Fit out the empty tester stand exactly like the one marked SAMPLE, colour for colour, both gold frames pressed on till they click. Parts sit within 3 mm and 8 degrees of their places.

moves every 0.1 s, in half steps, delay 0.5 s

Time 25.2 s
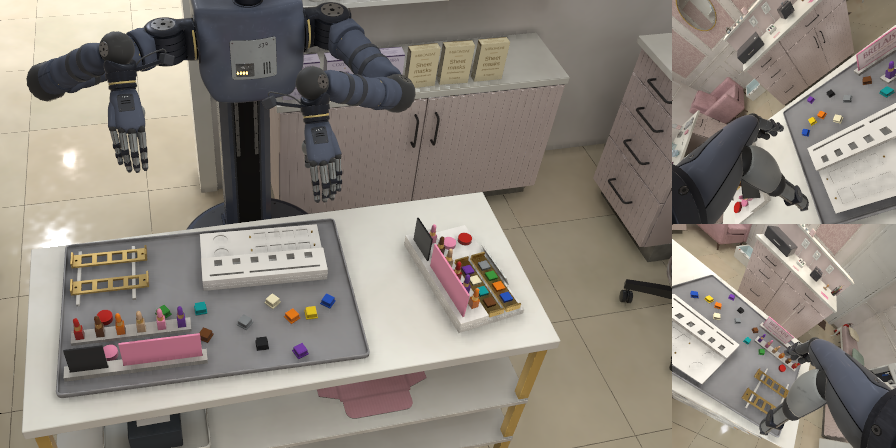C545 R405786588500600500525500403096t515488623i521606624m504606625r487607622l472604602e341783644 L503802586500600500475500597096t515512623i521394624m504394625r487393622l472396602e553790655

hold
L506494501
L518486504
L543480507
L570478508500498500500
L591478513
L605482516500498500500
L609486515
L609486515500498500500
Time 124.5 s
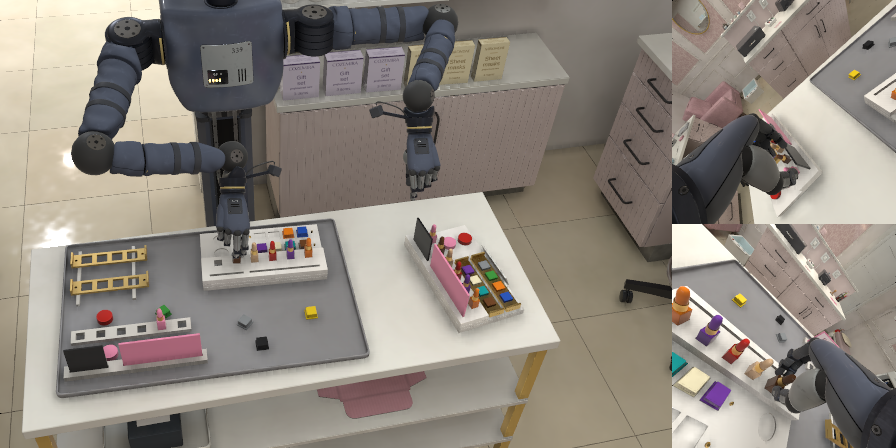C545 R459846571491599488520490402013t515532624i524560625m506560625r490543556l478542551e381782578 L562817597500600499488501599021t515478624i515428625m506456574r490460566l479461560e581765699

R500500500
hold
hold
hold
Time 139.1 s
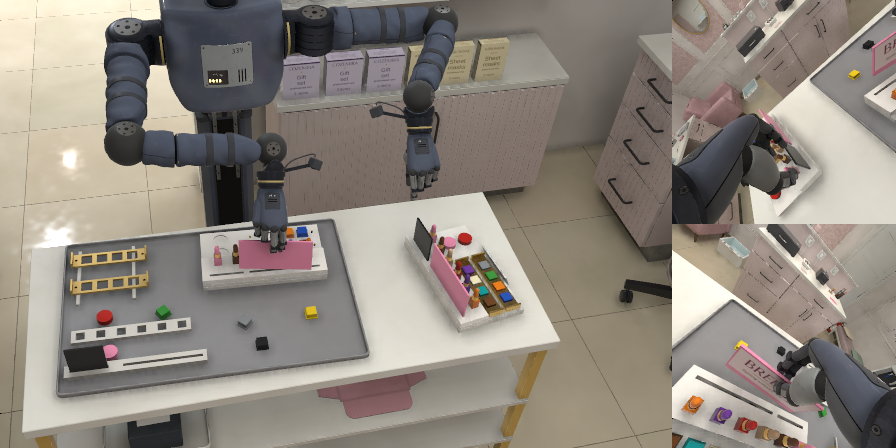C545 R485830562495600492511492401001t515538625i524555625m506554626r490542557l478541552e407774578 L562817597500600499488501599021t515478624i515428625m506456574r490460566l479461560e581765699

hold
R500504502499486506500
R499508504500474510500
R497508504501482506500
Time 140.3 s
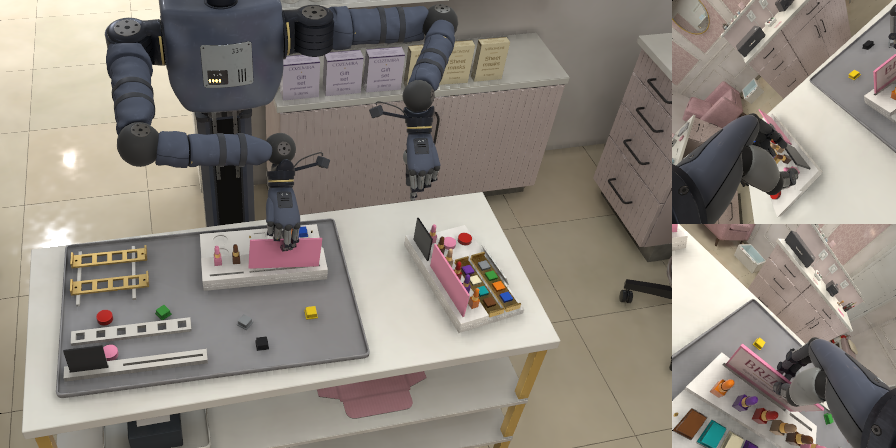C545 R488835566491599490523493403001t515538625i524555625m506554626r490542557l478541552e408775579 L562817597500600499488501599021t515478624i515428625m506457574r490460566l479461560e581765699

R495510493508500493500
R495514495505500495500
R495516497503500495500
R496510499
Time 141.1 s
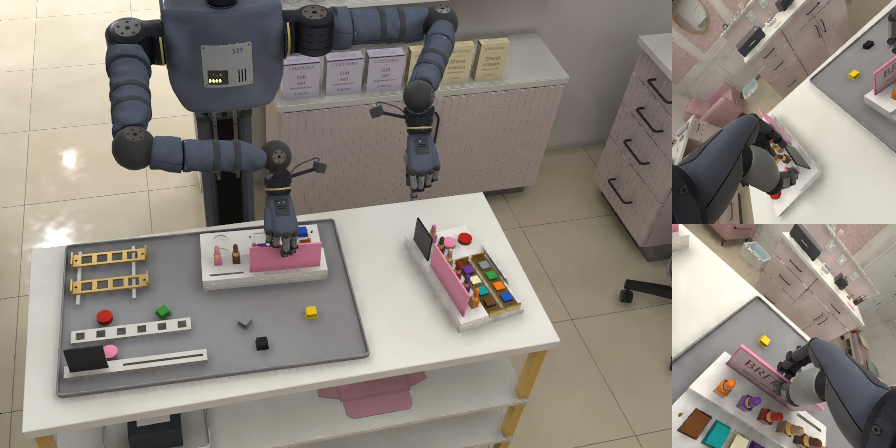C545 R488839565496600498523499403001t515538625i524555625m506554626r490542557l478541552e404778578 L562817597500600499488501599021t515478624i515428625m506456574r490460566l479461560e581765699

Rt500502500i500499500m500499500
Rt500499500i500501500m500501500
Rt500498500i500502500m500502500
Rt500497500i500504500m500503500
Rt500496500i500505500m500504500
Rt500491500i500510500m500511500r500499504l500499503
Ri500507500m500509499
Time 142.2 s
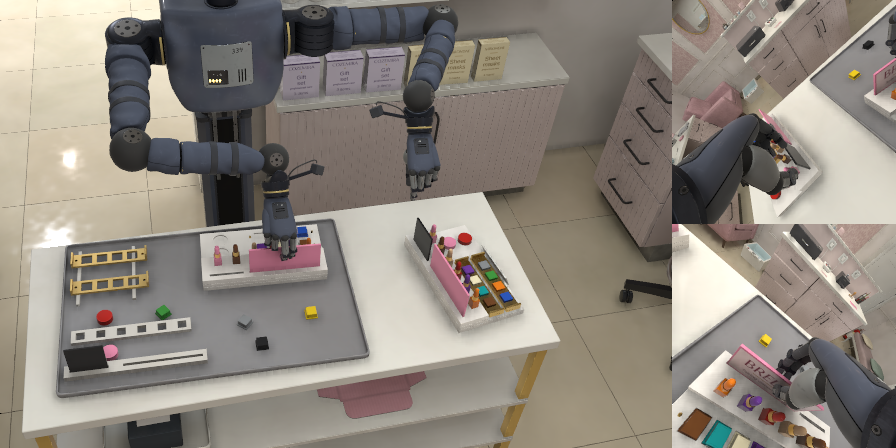C545 R487840565497600498523499403014t515532625i524562625m507560626r490542558l478541553e404778578 L562817597500600499488501599021t515478624i515428625m506457574r490460566l479461560e581765699

Rr500500502
Rr500500502l501500502
R500498500r500500502
R500490500
R498478500r500499501l500499501
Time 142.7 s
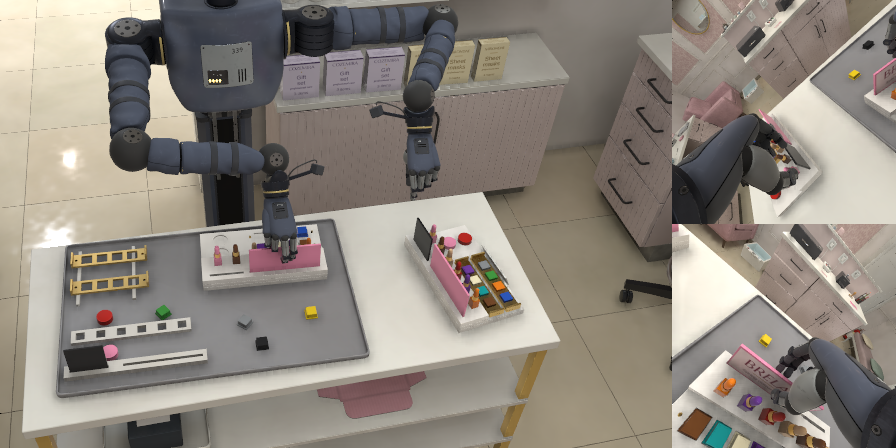C545 R487840565497600498523499403024t515527625i524566625m507566625r490541563l478540557e404778578 L562817597500600499488501599021t515478624i515428625m506457574r490460566l479461560e581765699

R491464494
R479456485502500502500
R456458468
R432466453500500502500
R418478442499500504500
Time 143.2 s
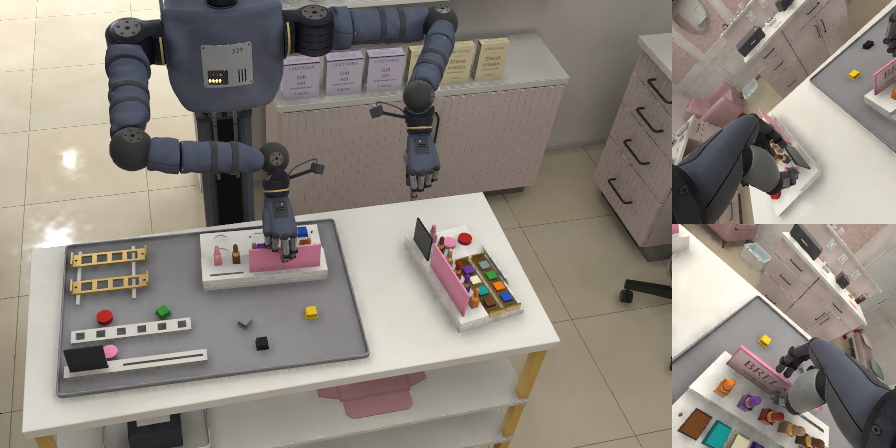C545 R487838565497600498523499403024t515527625i524566625m507566625r490541565l479540559e403777578 L562817597500600499488501599021t515478624i515428625m506457574r490460566l479461560e581765699

R413490439
R413500439499502504500
R415504439
R415506439499502504500
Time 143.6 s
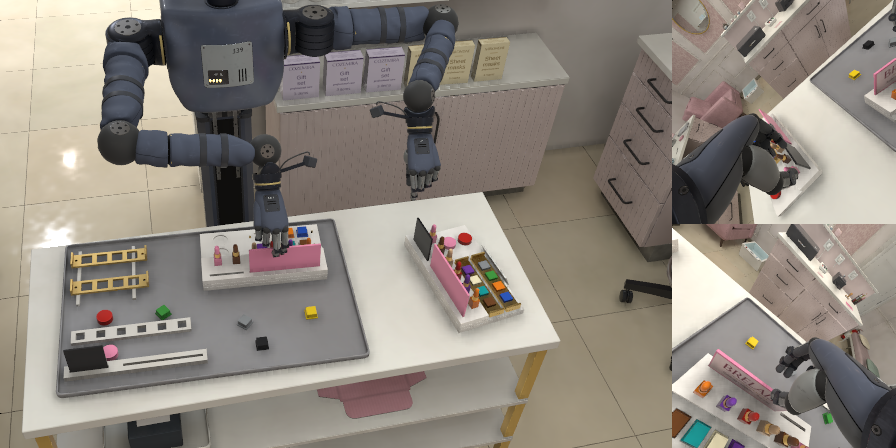C545 R479829558496600498523499403024t515527625i524566625m507566625r490540566l478539559e394771576 L562817597500600499488501599021t515478624i515428625m506457574r490460566l479461560e581765699

R413506439
R413506439499500504500
R413506439499500504500
R415506439499502504500
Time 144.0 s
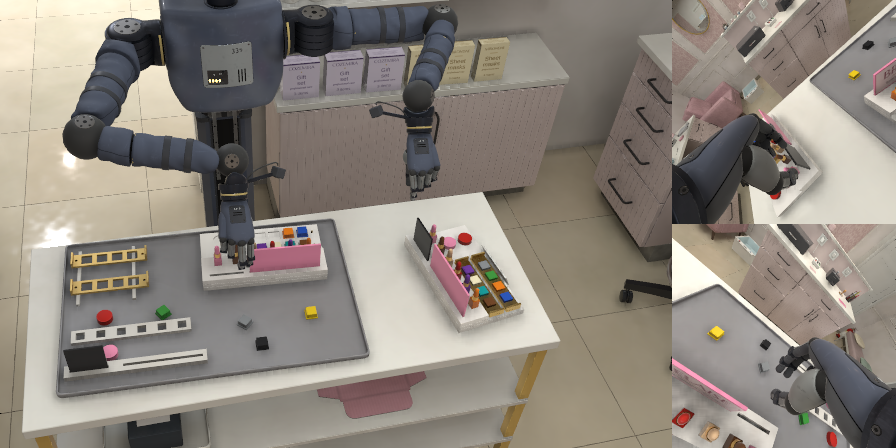C545 R460829545493600498522499402024t515527625i524566625m507566625r490540566l478539559e377769577 L562817597500600499488501599021t515478624i515428625m506456574r490460566l479461560e581765699

R415506439
R413506439499502504500
R412506441
R414506441499500504500
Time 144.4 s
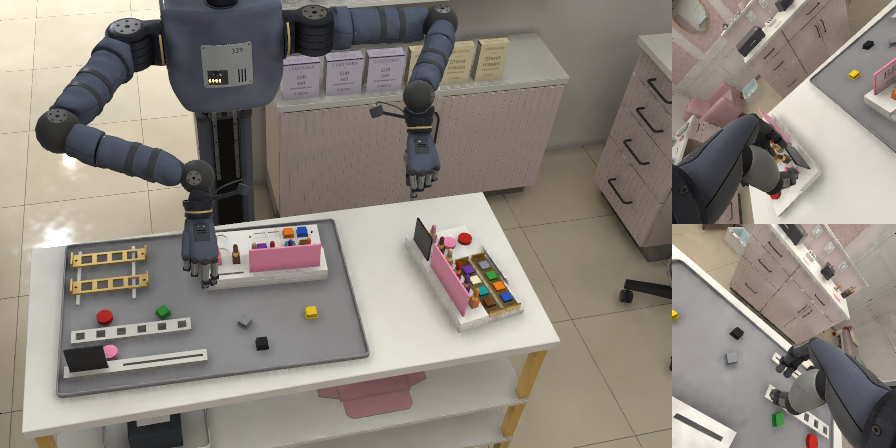C545 R441830532490600498521500402024t515527625i524566625m507566625r490540566l478539559e363768580 L562817597500600499488501599021t515478624i515428625m506457574r490460566l479461560e581765699

R415508439
R415508439497502504500
R413508439
R415510439499502504500
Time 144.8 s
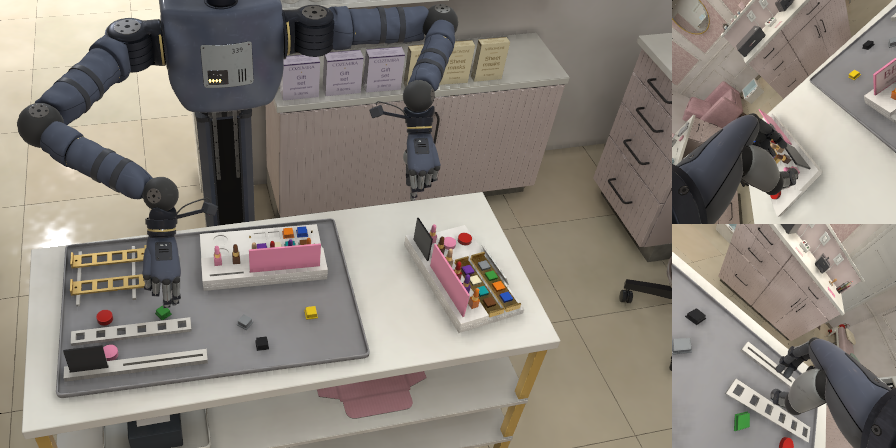C545 R422831519488599498520500402024t515527625i524566625m507566625r490540566l478539559e354768584 L562817597500600499488501599021t515478624i515428625m506457574r490460566l479461560e581765699

R414510441
R427512448499500504500
R440516457
R465520474498500502500
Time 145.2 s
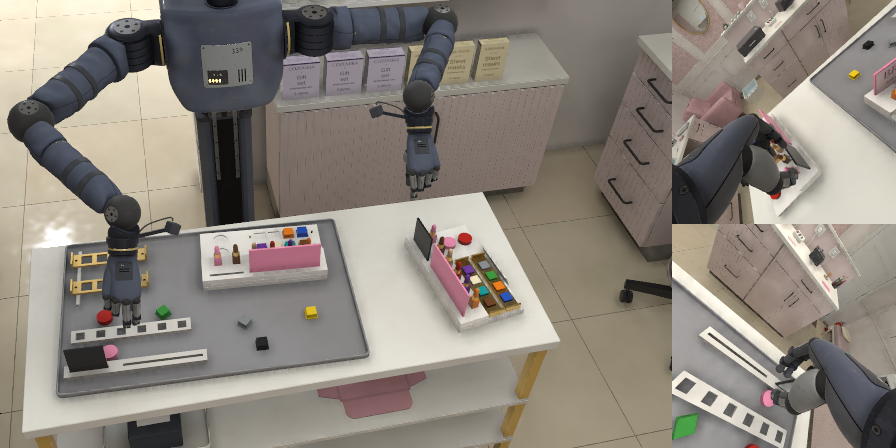C545 R403833506486599497520500402024t515527625i524566625m507566625r490540566l478539559e349769587 L562817597500600499488501599021t515478624i515428625m506456574r490460566l479461560e581765699

R482520488
R495512497
hold
hold
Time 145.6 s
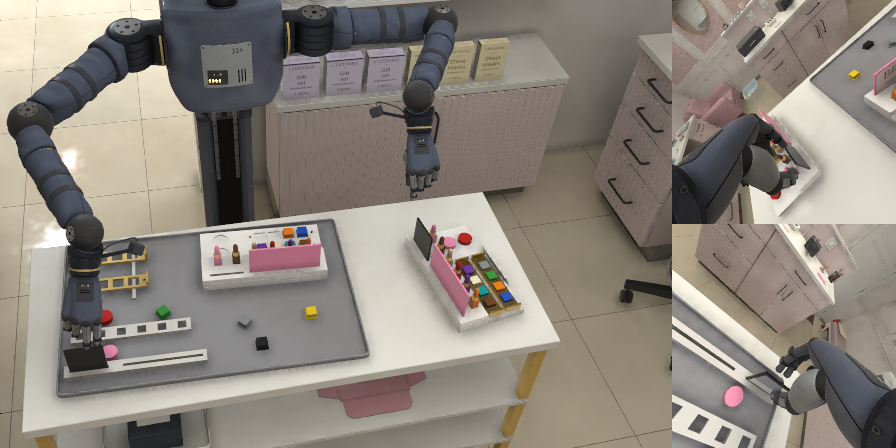C545 R387836494483599497519501402024t515527625i524566625m507566625r490540566l478539559e349771587 L561817597500600499488501599021t515478624i515428625m506457574r490460566l479461560e581765699

hold
R502520500500502500500t500506499i500496500m500496500
R502538500m500495500
R502536500t500506500i500495500m500495500
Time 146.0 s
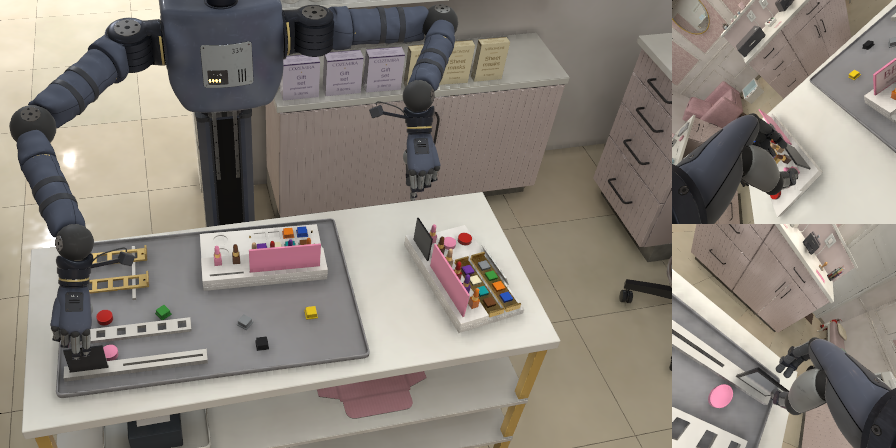C545 R385839493483598497519500402024t515527625i524566625m507566625r490540566l478539559e350772587 L562817597500600499488501599021t515478624i515428625m506456574r490460566l479461560e581765699

R500518498i500495500m500495500
R500508500t500503500i500495500m500495500
Rt500504500i500495500m500495500
Rt500505500i500495500m500495500
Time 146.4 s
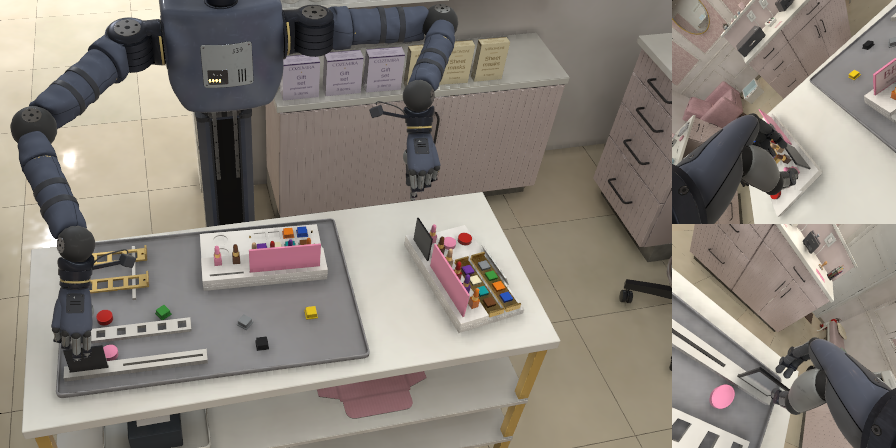C545 R385843493483598497518500402017t515531624i524563625m507563625r490540566l478539559e351774586 L562817597500600499488501599021t515478624i515428625m506456574r490460566l479461560e581765699

Rt500504500i500495500m500495500
Ri500495500m500495500
Rt500504498i499499499m500499499
Rt501509497i499498499m499498498r500501498l501501498
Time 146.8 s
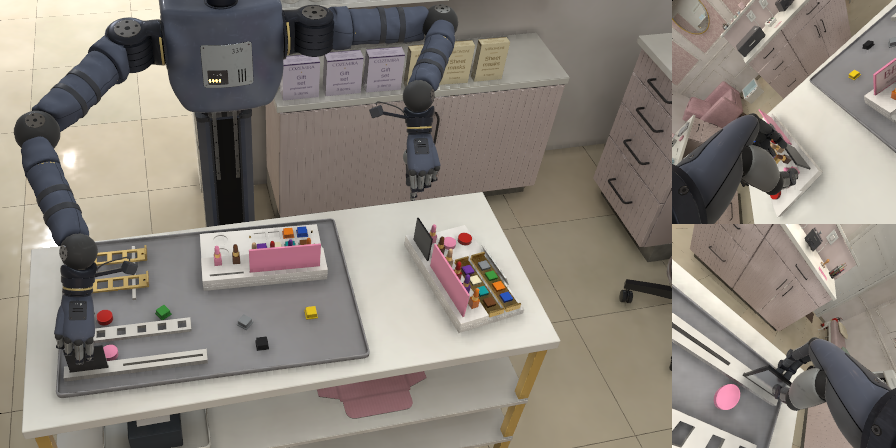C545 R385845493483598497518500402007t515535624i524557625m507557625r490540566l478539559e352775586 L562817597500600499488501599021t515478624i515428625m506456574r490460566l479461560e581765699

Rr500500497
Ri499496499m499496498r500500497l501501497
R500498500r500500497
R500490500
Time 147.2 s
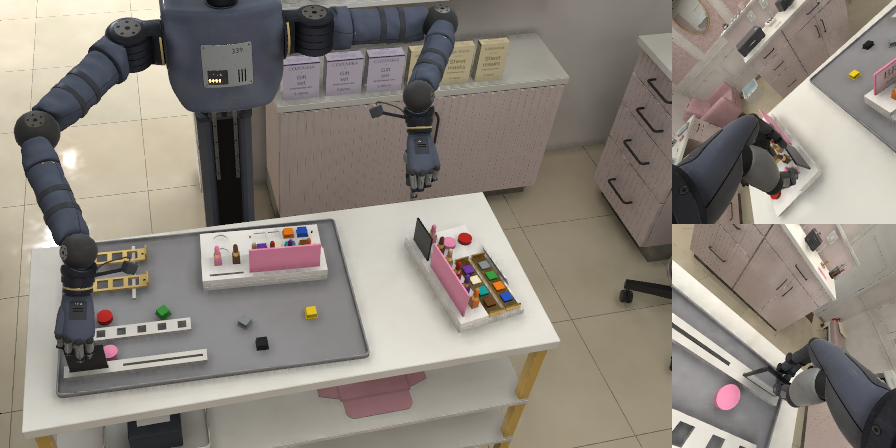C545 R385845493483598497518500402002t515536625i524553626m507554626r490540566l478539559e352775586 L562817597500600499488501599021t515478624i515428625m506456574r490460566l479461560e581765699

R500482500r500500497l500500498
R500470502
R501460504
R512450511r500501498l500501498
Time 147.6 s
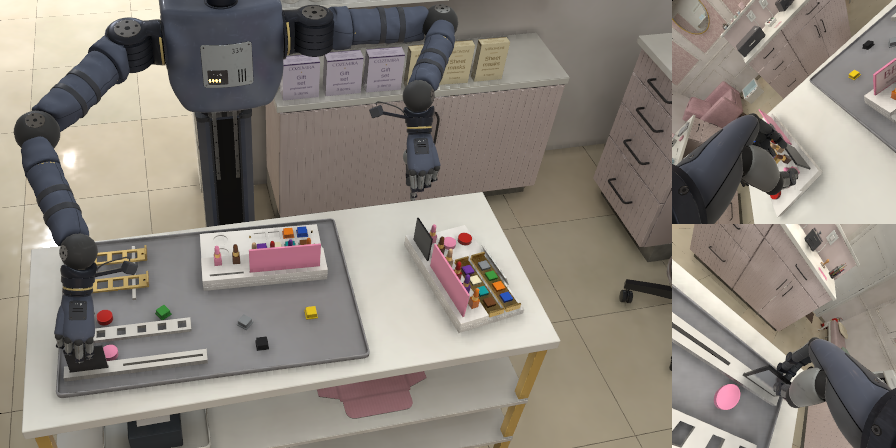C545 R385845493483598497518500402001t515538624i524554626m506554625r490540562l479540556e352775586 L562817597500600499488501599021t515478624i515428625m506456574r490460566l479461560e581765699

R528446524498502502500
R549458547497502504500
R568476567497502504500t500507498r500501499
R578488576497502504500
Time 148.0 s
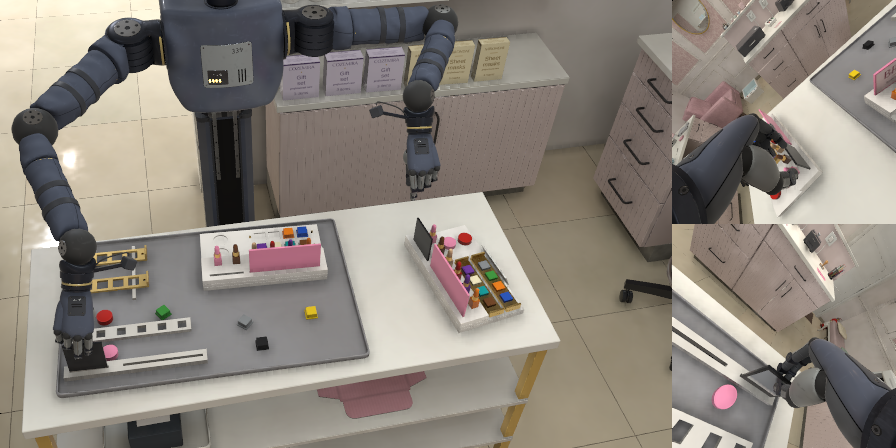C545 R385840493483598496518500402001t515538624i524554626m506554625r490540560l479540554e350773587 L562817597500600499488501599021t515478624i515428625m506457574r490460566l479461560e581765699

R578492576499504504500
R580496576499504504500
R580498576497502504500
R580498578497502504500
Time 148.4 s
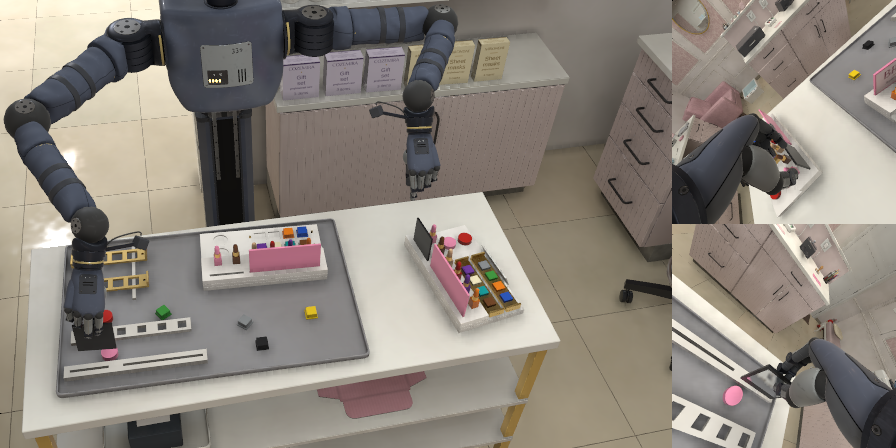C545 R395831502481598494517498402001t515538624i524554626m506554625r490541558l479541553e347768588 L562817597500600499488501599021t515478624i515428625m506457574r490460566l479461560e581765699

R580498578
R580498576499502504500
R580498576497504504500
R580500576497504504500
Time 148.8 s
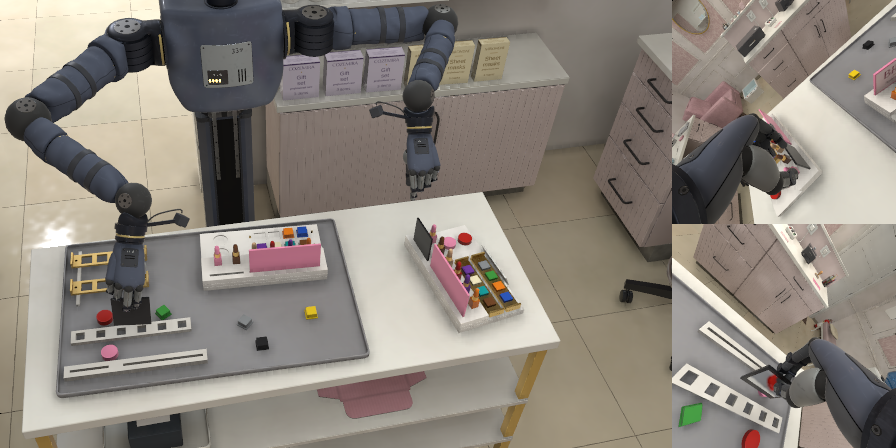C545 R412830519479597492515496401001t515538624i524554626m506554625r490542558l479541552e350768587 L562817597500600499488501599021t515478624i515428625m506456574r490460566l479461560e581765699

R580500576499502504500
R580500578499502504500
R578502576497502504500
R570506568497502504500e582500487
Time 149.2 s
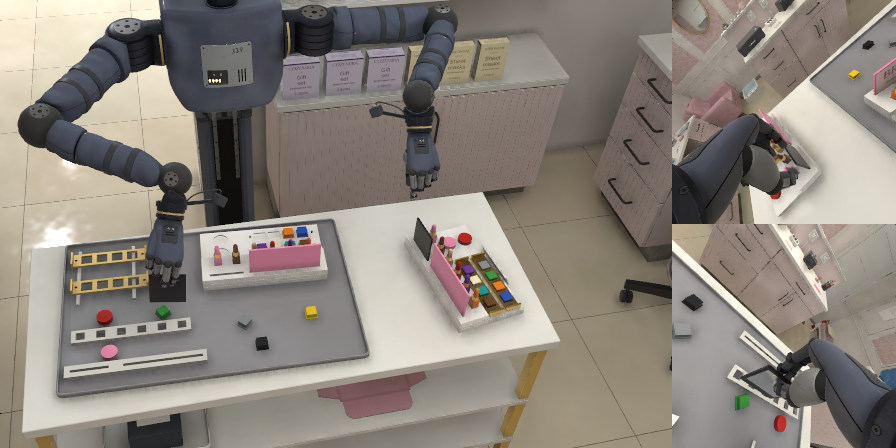C545 R429829535476597491513494401001t515538624i524554626m506554625r490542558l479541552e359769582 L562817597500600499488501599021t515478624i515428625m506456574r490460566l479461560e581765699

R558510557e575486491
R535514536500502502500e556484495
R517518516e531498498
R505512505e510508500
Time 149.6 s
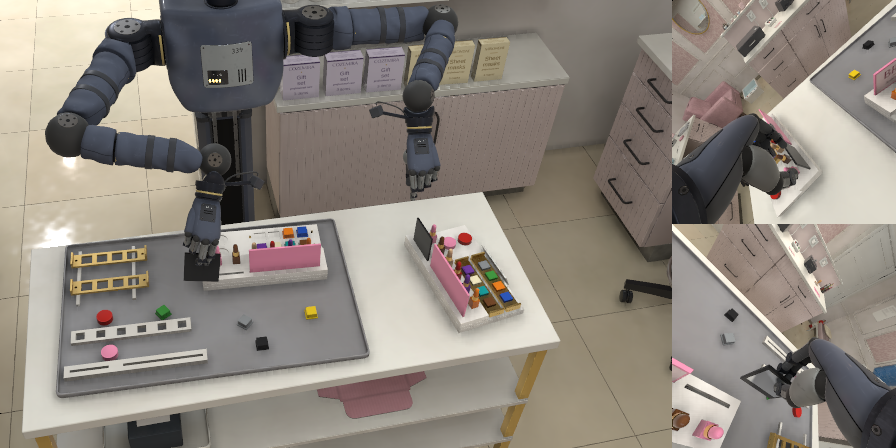C545 R446829551474596489511492401001t515538624i524554626m506554625r490542558l479541552e376770577 L562817597500600499488501599021t515478624i515428625m506456574r490460566l479461560e581765699

hold
hold
hold
R500504502496492497500
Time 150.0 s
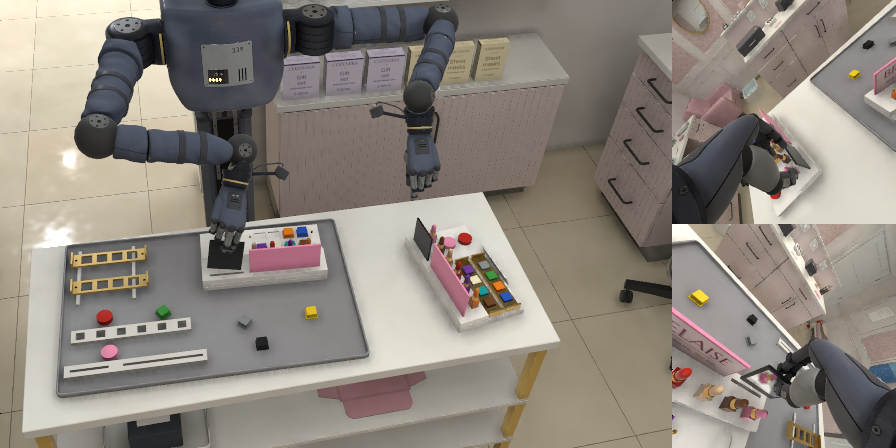C545 R455832560472595489510491401001t515538624i524554626m506554625r490542558l479541552e388769576 L562817597500600499488501599021t515478624i515428625m506456574r490460566l479461560e581765699

R497508504495486495500
R495510503495488497500
R498508502
R500506500500500500500
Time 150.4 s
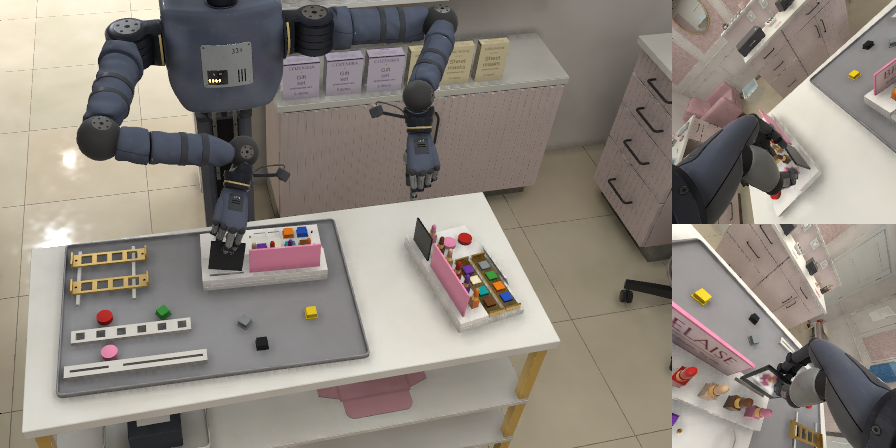C545 R455833560472595489510491401001t515538624i524554626m506554625r490542558l479541552e388769576 L562817597500600499488501599021t515478624i515428625m506456574r490460566l479461560e581765699

R502506500
R500506502
R497506504500500498500
R498506500505500495500
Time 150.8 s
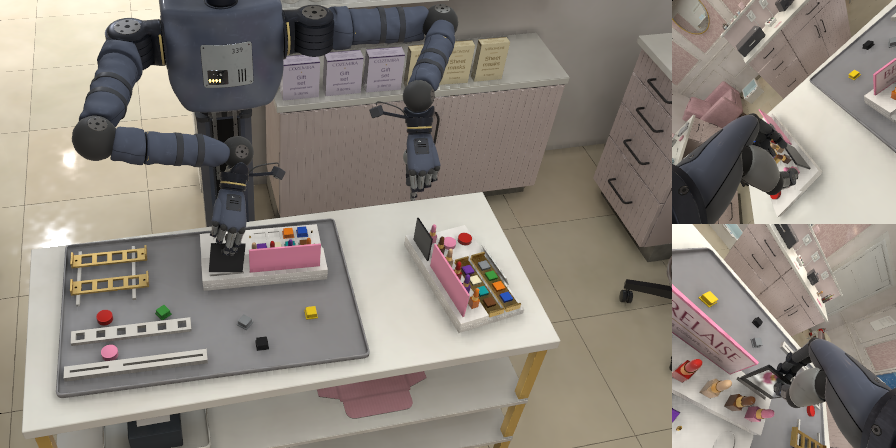C545 R455835560475595484517488402001t515538624i524554626m506554625r490542558l479541552e386770576 L561817597500600499488501599021t515478624i515428625m506456574r490460566l479461560e581765699

R499508494508500493500
R496508491510500490500
R491508492511500488500
R489512494506500489500
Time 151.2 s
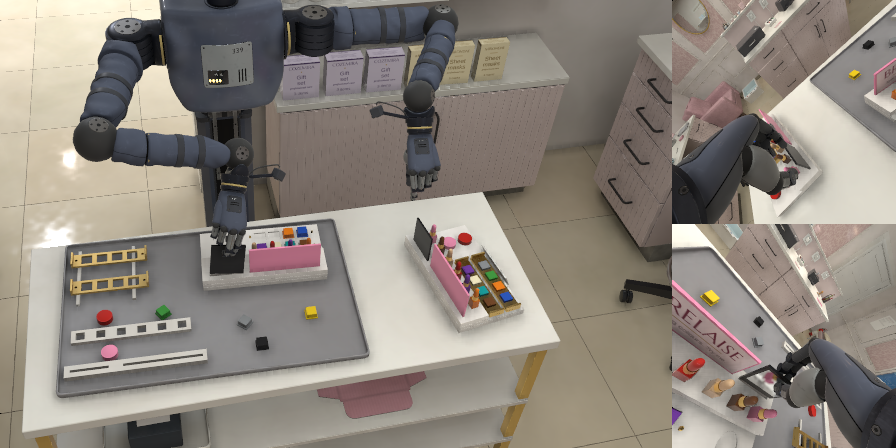C545 R455836561476596484517488402001t515538624i524554626m506554625r490542558l479541552e386770576 L562817597500600499488501599021t515478624i515428625m506456574r490460566l479461560e581765699

R491514496504500491500
R494510499
R498504500t500507498i499495498m500497499
hold
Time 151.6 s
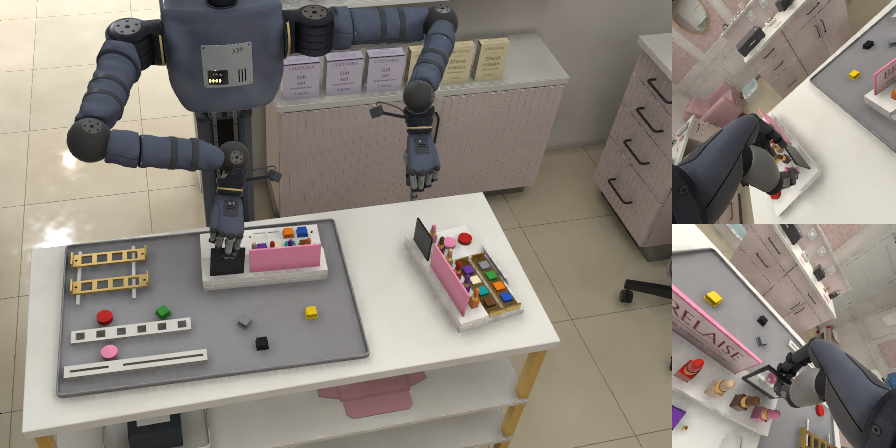C545 R454838559482598491516494402001t515538624i524554626m506554625r490542558l479541552e381772577 L562817597500600499488501599021t515478624i515428625m506456574r490460566l479461560e581765699

hold
Rt500505499i499497499
Rt500502500i500499500m500499500
Rt500499500i500501500m500501500
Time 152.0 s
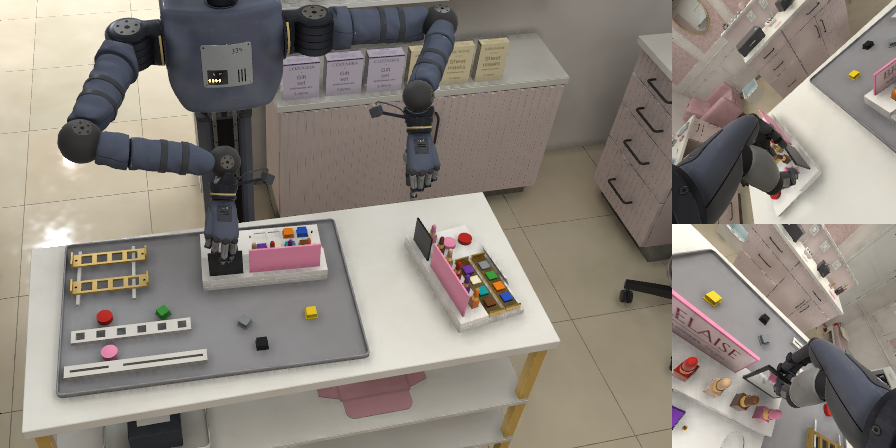C545 R453840559486599493516495401001t515538624i524554626m506554625r490542558l479541552e378773577 L562817597500600499488501599021t515478624i515428625m506457574r490460566l479461560e581765699

R500500502t500498500i500502500m500502500
Rt500497500i500504500m500504500
R500500500t500496500i500505500m500505500
Rt500496500i500507500m500506500r500500503l500498502
Rr500500504l500499504
Rt501498500r500499503l500499503
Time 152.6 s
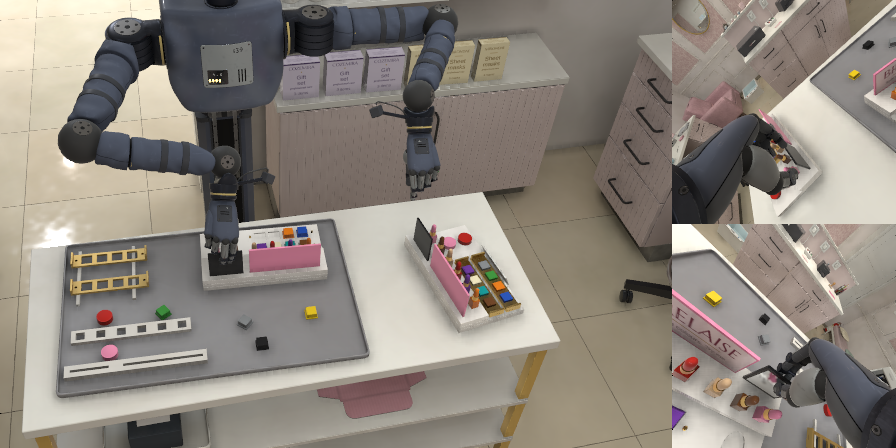C545 R453840559486599493516495401003t514536625i524555626m506555626r490542558l479541552e378773577 L562817597500600499488501599021t515478624i515428625m506456574r490460566l479461560e581765699

Rr500500502
Rr500500502l500500502
hold
Rr499500502
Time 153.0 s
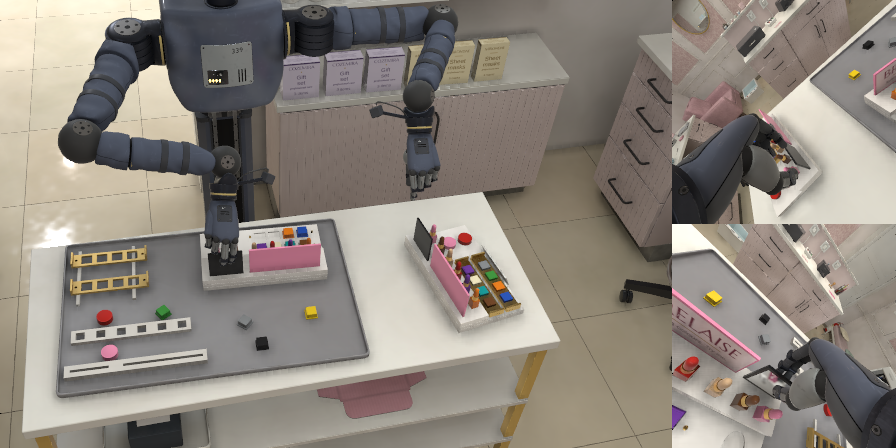C545 R453840559486599493516495401014t514532625i524561626m506561626r490542559l478540554e378773577 L562817597500600499488501599021t515478624i515428625m506456574r490460566l479461560e581765699

Rr499500502l500500502
R500498500r500500502
R500490500l501500501
R500480500r500499501l501499501
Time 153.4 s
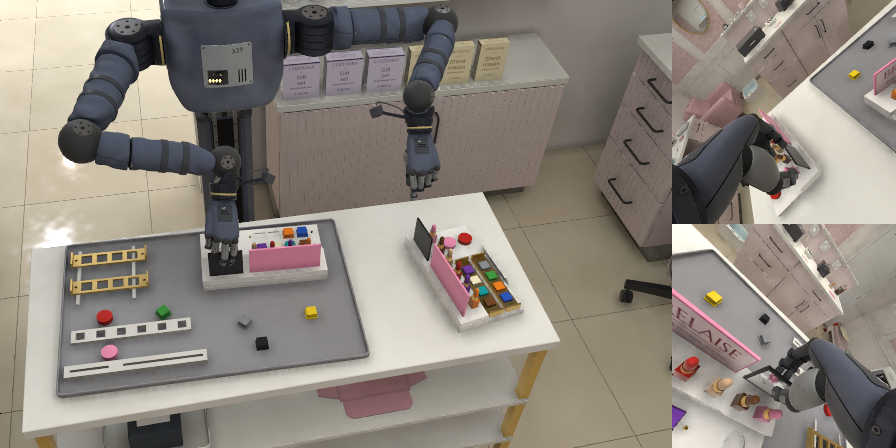C545 R453840559486599493516495401017t515531625i524563626m506562626r490541563l478540557e378773577 L562817597500600499488501599021t515478624i515428625m506457574r490460566l479461560e581765699

R498476500
R500478500
R500486500
R500494500
hold
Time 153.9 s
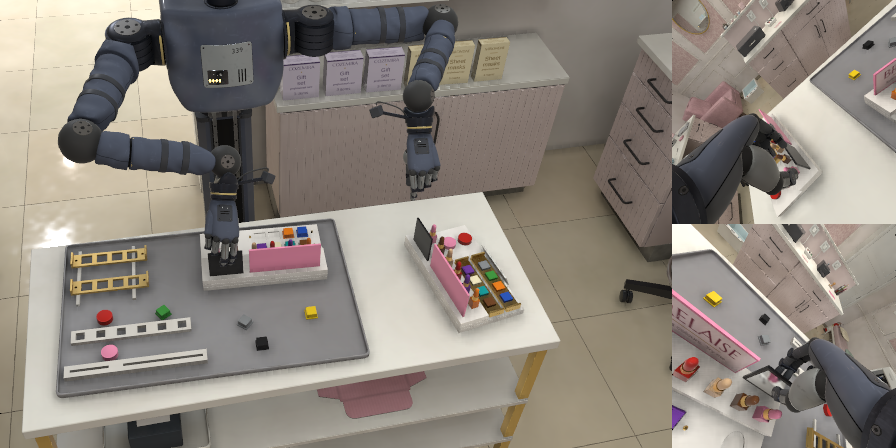C545 R453839559486599493516495401017t515531625i524563626m506562626r490541565l478540559e377772577 L562817597500600499488501599021t515478624i515428625m506456574r490460566l479461560e581765699

hold
hold
Rt500495501i500506502m500497497
Rt500483502i498520503m499486485
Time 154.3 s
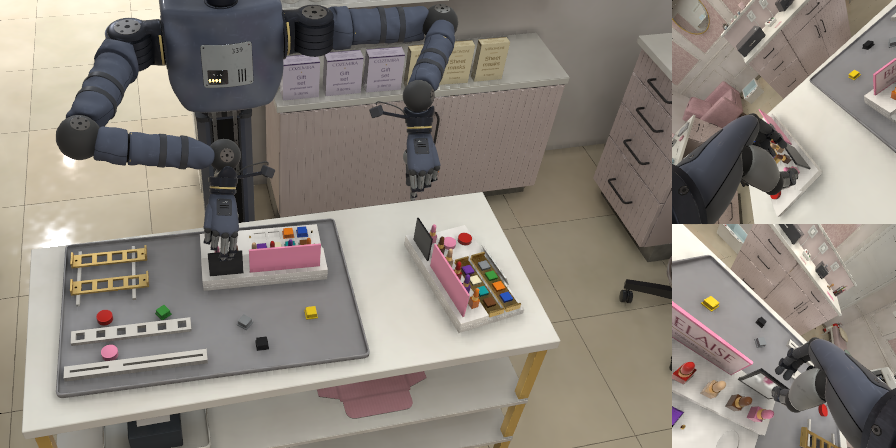C545 R453835559486599493516495401017t515531625i524563626m506562626r490540566l479539560e377770577 L562817597500600499488501599021t515478624i515428625m506456574r490460566l479461560e581765699

Rt500468500i495533500m499482468
Rt500464497i495533496m500487459
Rt500474496i494522495m501496471
R500500500i495510497m501499486
Rt500495499m501499494
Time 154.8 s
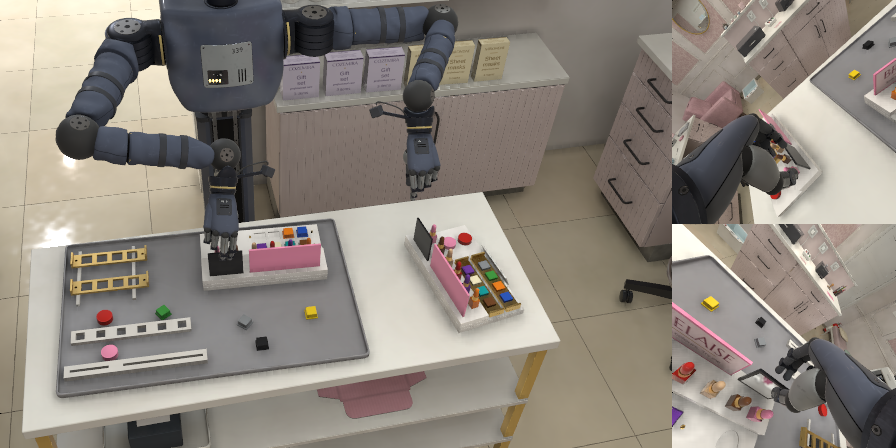C545 R453835559486599493516495401024t515525626i524571628m506556620r490540566l479539560e377770577 L562817597500600499488501599021t515478624i515428625m506456574r490460566l479461560e581765699

Rm500500495
hold
R500498500t500509501i500496501
R496488497500502500500t500512502i500489502
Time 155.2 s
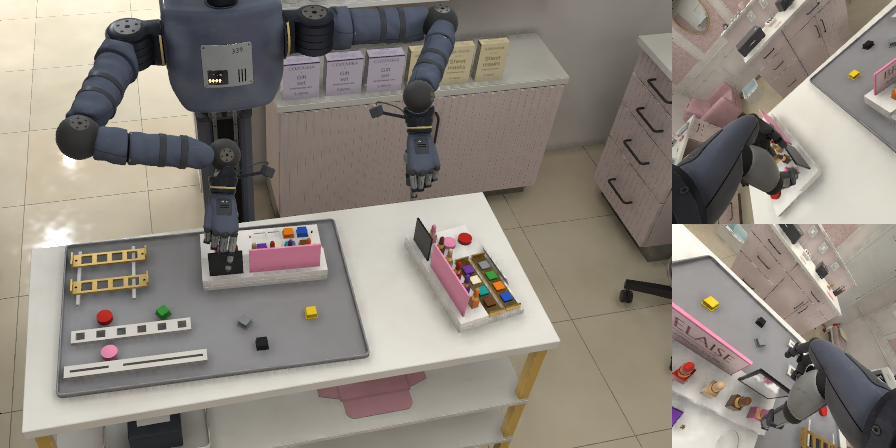C545 R453835559486599493516495401070t515489623i516605624m506543579r490540566l479539560e377770577 L562817597500600499488501599021t515478624i515428625m506456574r490460566l479461560e581765699

R493476494500506498500t500514501i500487501
R480472488500516498500t500512500i500487500
R468472479499524496500t500511500i500489500
R458480469499530494500t500512500i500488500
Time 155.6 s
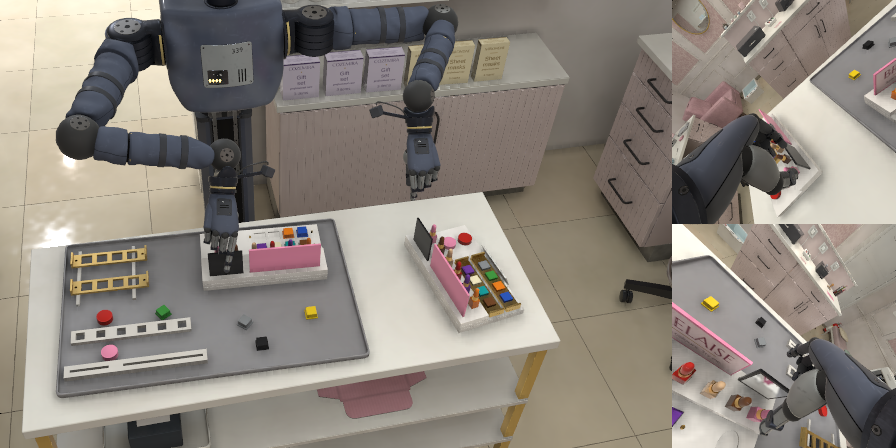C545 R453835559486599493516495401069t515490624i515604624m506543574r490540566l479539560e377770577 L562817597500600499488501599021t515478624i515428625m506456574r490460566l479461560e581765699

R452492465501534494500t500512500i500488500
R450500465501536494500t500506500i500493500
R450504465499534496500t500503500i500496500m500500499r500500499l500500499
R450506465499534496500t500499500i500497500m500501500r500500501
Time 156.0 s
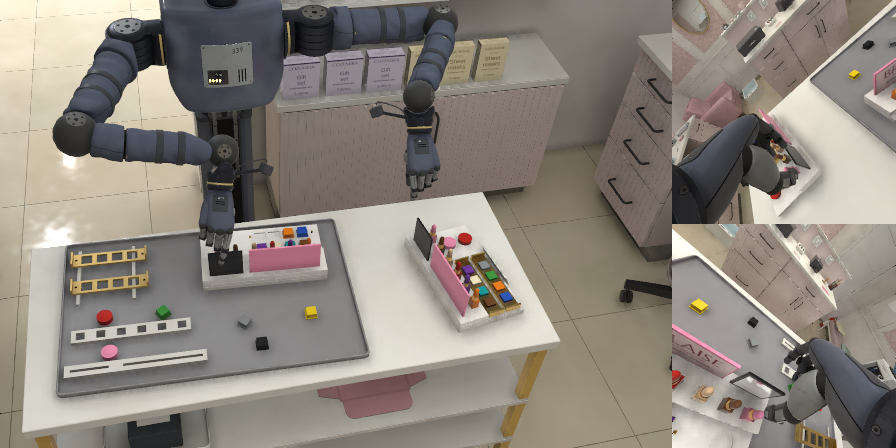C545 R449829556487599494505495400043t515507625i515587625m506543574r490540566l479539560e374768578 L562817597500600499488501599021t515478624i515428625m506456574r490460566l479461560e581765699

R452510465501536494500t500503500i500497500r500500501
R452516465501536494500t500502500m500500501
R452522465499534494500t500507499i500493499m500500498r500500498l501501499
R454530468499534496500t500502500i500498500m500499500r500500499l501500500
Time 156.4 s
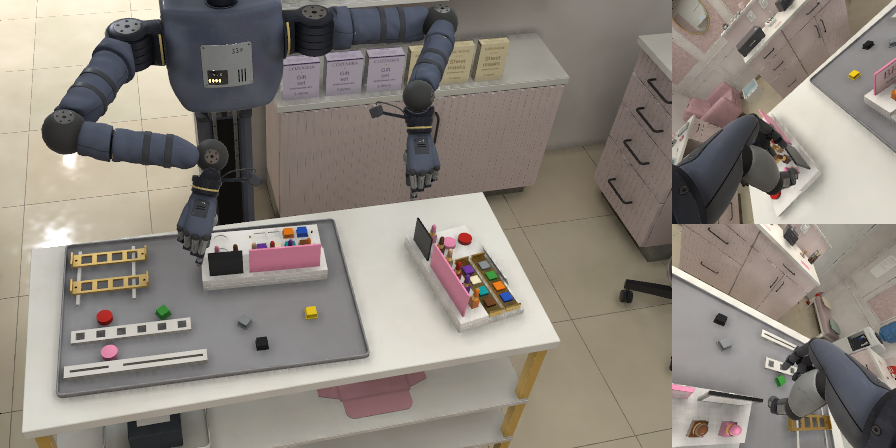C545 R439829549491600497480495402028t515517625i515576625m506543574r490540566l479539560e369768579 L562817597500600499488501599021t515478624i515428625m506456574r490460566l479461560e581765699

R455540470499534496500i500501500m500500501r500500501l500500501
R459558473499534494500r500500501
R465572474499532494500
R475576483501524496500
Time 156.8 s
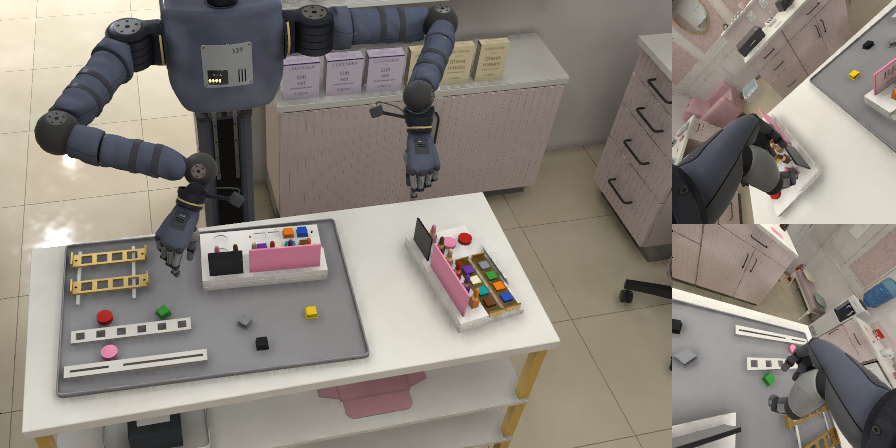C545 R429832541495600499455497411023t515520624i515572625m506544574r490540566l479539559e364771580 L562817597500600499488501599021t515478624i515428625m506456574r490460566l479461560e581765699

R486568491500514498500
R495550497498508500500
R500534500
R502516500
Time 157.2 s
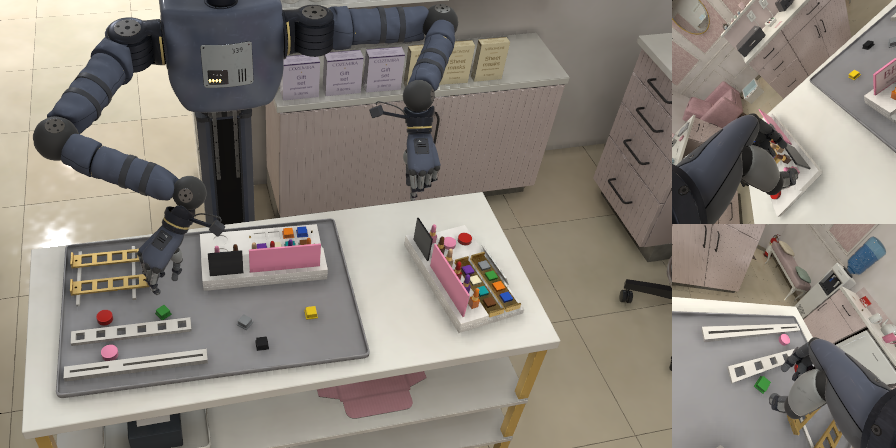C545 R420844535499600500434499425023t515520625i515573625m506543574r490540566l478539560e363777581 L562817597500600499488501599021t515478624i515428625m506456574r490460566l479461560e581765699

hold
hold
R498510502502500498500t500506500i500496500
R495522503
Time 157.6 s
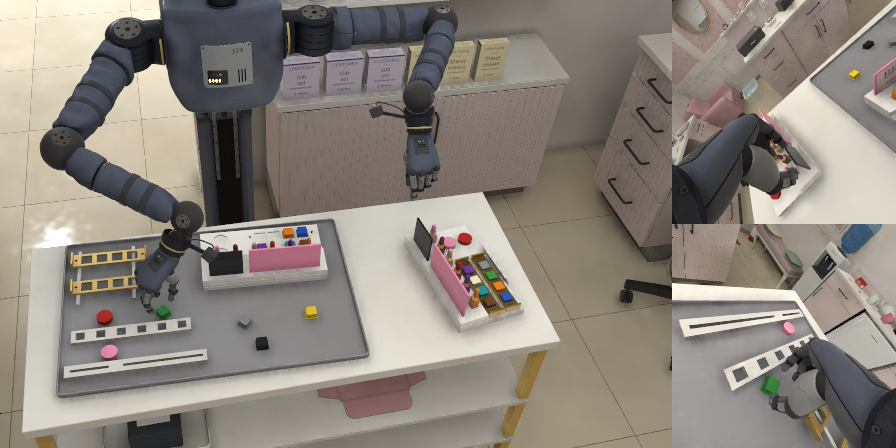C545 R418855534500600500428500430023t515520625i515574625m506544574r490540566l478539560e366783582 L562817597500600499488501599021t515478624i515428625m506456574r490460566l479461560e581765699

R496520501t500506500i500495500
R500510500t500505500i500495500
R502504500t500505500i500495500
Rt500505500i500495500
Rt500505500i500495500
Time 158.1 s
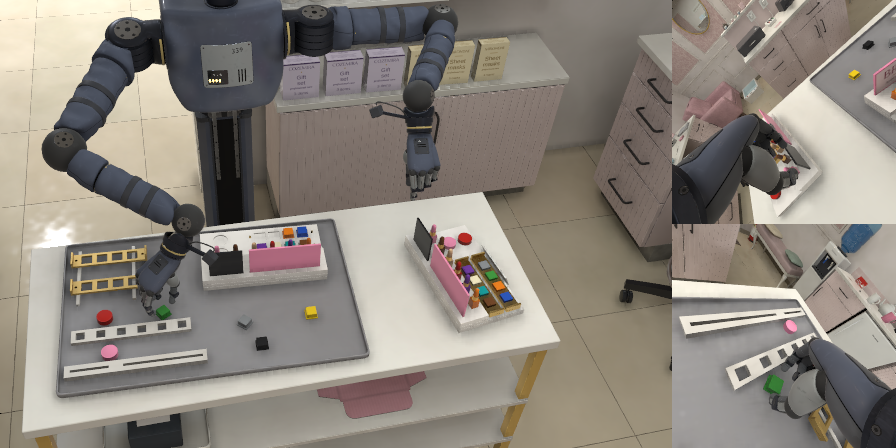C545 R418858534500600501428501430019t515523625i515572625m506543574r490540566l478539560e366784582 L562817597500600499488501599021t515478624i515428625m506456574r490460566l479461560e581765699

Rt500503499i500497499
R500494500t501508497i501492497m500500498r500500498l501500498
R500484500t501512496i502488496m500500497r500500497
R500468500t501513496i502488497m500500497r500500497l501501497
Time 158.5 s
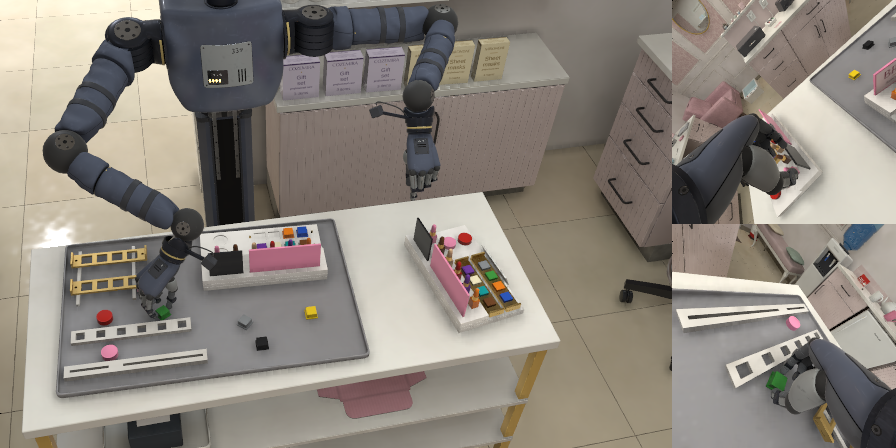C545 R418860534500600501428501430011t515529625i516566626m506543574r490540566l478539560e366785582 L562817597500600499488501599021t515478624i515428625m506457574r490460566l479461560e581765699

R502452502500498500500m500500497r500500497
R508430510500494502500m500500497r500500497l501500498
R517412518500488502500m500500497r500500497l500500498
R530408531498484502500m500500497r500500497l500500498
